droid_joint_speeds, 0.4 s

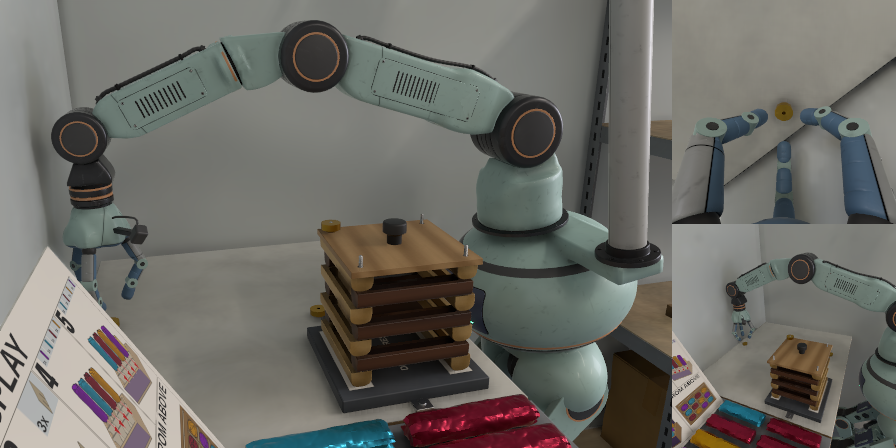R joints 2 56 49 0 67 -17, 652 -20 57, -1 0 -100, 97 26 -1, 44, tips 0 -30 146, 26 15 146, -26 15 146. Torso joints 248. Base. Camera 537 885 444, -26 -92 -31, -96 27 0

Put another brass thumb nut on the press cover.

[0.00, 0.12, 0.00, 0.00, -0.12, 0.03, 0.69, 0.000, 0.000, 0.000, 0.000, 0.000, 0.000, 0.000, 0.000, 0.000, 0.000, 0.000, 0.000, 0.000]
